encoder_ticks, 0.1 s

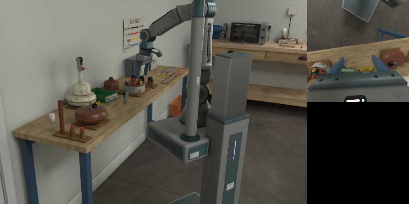R joints -47 -5 -31 125 0 50 -14, 411 101 236, 14 8 -99, -50 86 0, 85. Torso joints 471. Base. Camera -1016 1000 667, 78 -53 -33, -56 -83 2
1509,1993,1694,3470,2043,2619,1891,85,471,0,0,2048

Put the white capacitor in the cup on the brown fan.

1486,2064,1723,3433,2096,2578,1871,83,471,0,0,2048
